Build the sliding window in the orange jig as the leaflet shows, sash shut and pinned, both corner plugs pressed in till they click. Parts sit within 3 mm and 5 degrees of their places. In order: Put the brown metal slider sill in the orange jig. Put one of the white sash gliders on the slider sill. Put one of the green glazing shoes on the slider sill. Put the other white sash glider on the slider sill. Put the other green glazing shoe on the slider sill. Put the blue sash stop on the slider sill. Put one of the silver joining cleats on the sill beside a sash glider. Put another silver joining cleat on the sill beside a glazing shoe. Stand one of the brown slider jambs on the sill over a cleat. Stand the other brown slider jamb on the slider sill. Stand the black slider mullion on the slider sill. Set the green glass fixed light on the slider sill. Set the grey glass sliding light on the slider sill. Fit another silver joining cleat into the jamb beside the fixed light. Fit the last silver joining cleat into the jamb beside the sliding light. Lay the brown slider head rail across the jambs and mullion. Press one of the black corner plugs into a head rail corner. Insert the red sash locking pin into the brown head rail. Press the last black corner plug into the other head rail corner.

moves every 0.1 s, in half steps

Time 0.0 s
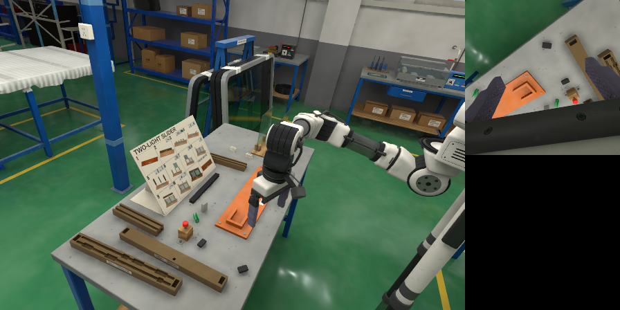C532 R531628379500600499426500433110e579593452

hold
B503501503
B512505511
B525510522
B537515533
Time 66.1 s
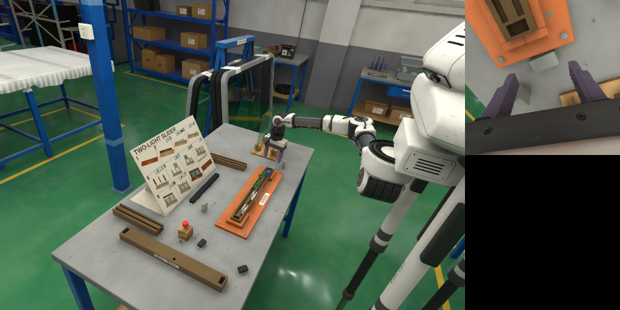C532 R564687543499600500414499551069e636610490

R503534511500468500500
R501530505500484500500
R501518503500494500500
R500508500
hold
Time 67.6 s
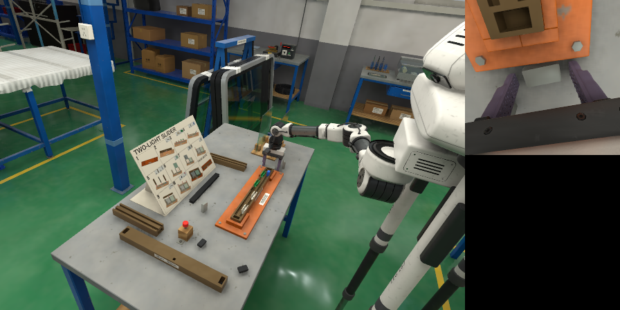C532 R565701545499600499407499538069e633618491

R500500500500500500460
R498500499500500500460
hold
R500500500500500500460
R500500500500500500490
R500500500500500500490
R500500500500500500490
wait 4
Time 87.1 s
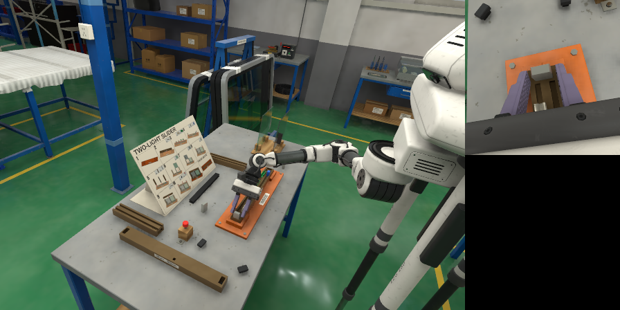C532 R516689439468570435410501544036e624637488

R500472500
R500454500500500500511
R500444500
R500450500
R500466500
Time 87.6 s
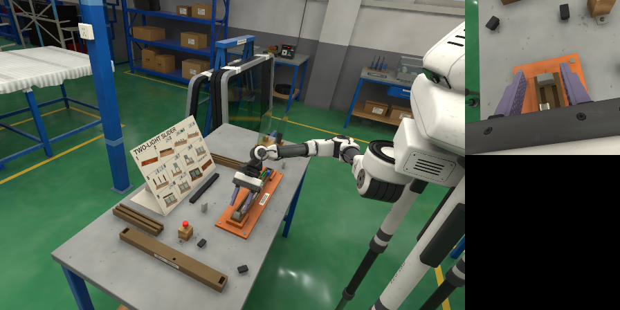C532 R517678439469570436410501544047e624632490

R500482500
hold
hold
hold
B503502500
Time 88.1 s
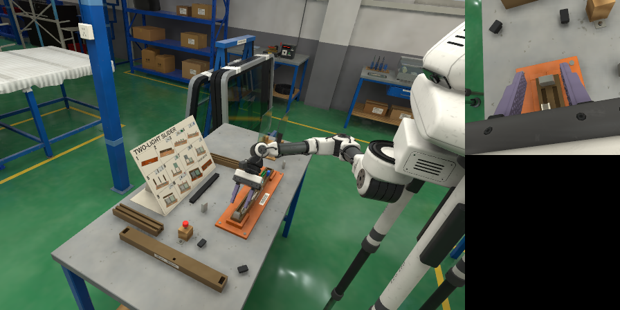C532 R517676439469570435410501544047e624631490

B513508500
R498502499 B526516500
B539523500
B548528500
B552530500
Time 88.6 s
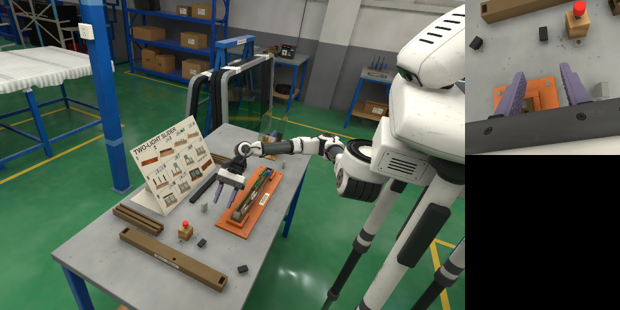C532 R497676437469570435410501544047e608631489

B551530500
B544526500
B534520500
B520512500
hold
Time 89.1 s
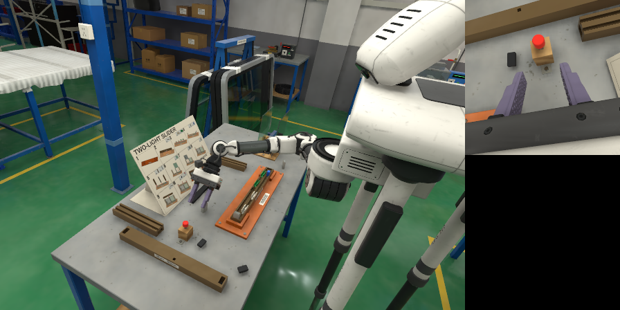C532 R476676436469570435410501544047e584631487

hold
hold
hold
hold
hold
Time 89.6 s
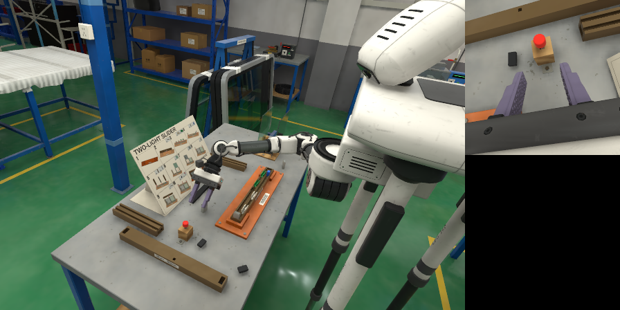C532 R477676436469570435410501544047e584631487

hold
hold
hold
R499500506507516497500
R499500513511532493500
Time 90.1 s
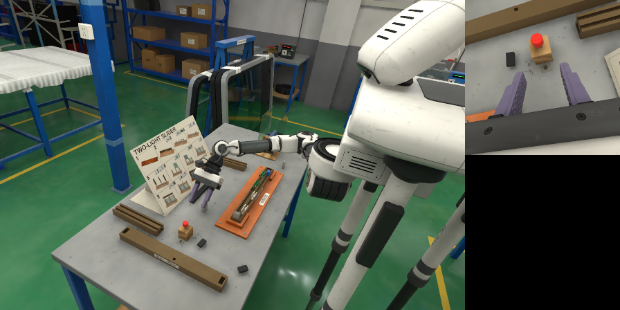C532 R476676437465572440414501550047e585630487

R499500521516546489500
R501502526521556484500
R502502529520560482500
R503500527517562480500
R505500526514564476500
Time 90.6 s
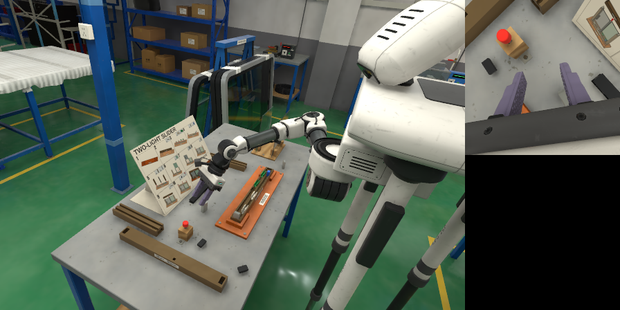C532 R477677443456585472448501586047e586608489

R507502527513564475500e457432498
R508502526511564474500e454452499
R509502524506564474500e446464496
R510502522503564472500
R510504522501562470500
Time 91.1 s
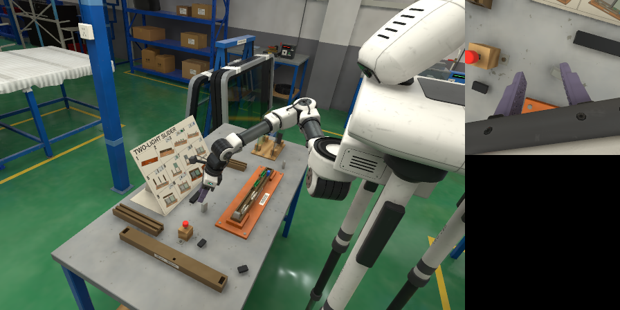C532 R479678449471596499502501600047e574595489

R511506521498562471500
R512506519496562472500
R513508517490562473500
R512512514489560475500
R510522511491548480500
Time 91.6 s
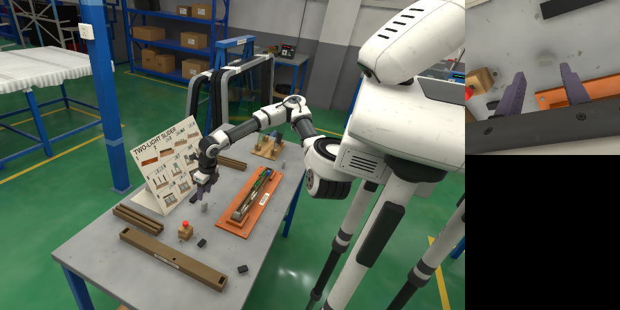C532 R482680453496600502553501585047e564593488

R506528506494532487500
R503528502497516493500
R502518501
R500510500
hold
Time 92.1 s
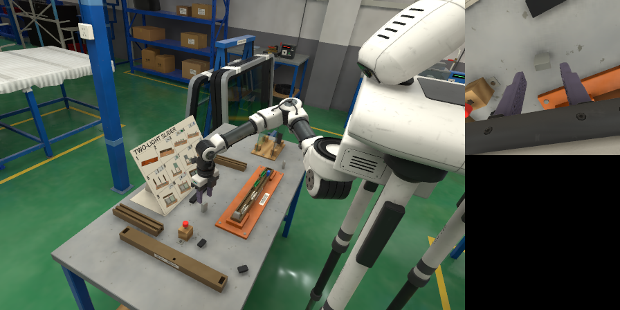C532 R483685454500600500562500579047e561596488

hold
hold
R500512500
R502524501497500501500
R500534500
R500538500500502500500
